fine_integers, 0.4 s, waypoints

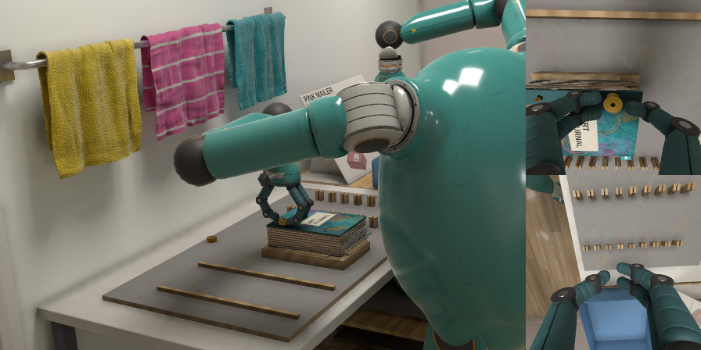R 457 -266 225, 0 1 -100, 94 34 0, 8, tips 0 -13 145, 12 13 147, -12 12 146. L 393 148 95, 0 1 -100, 95 31 0, 29, tips 0 24 129, 12 -22 131, -12 -22 131. Base. Camera -927 1153 655, 78 -57 -26, -60 -80 -7
45662,-26560,22534,-17951,-25697,-123,849,0,-1325,14508,1152,1261,14659,-1152,1207,14645,39269,14795,9450,-18356,-25411,-28,2876,0,2359,12947,1152,-2243,13080,-1152,-2210,13075,0,0,0

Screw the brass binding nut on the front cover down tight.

45656,-26548,22568,-17952,-25698,-122,869,0,-1350,14515,1151,1234,14674,-1152,1244,14658,39263,14678,9424,-4448,-31066,-164,2933,0,2381,12922,1152,-2253,13071,-1152,-2221,13067,-10,-19,-1
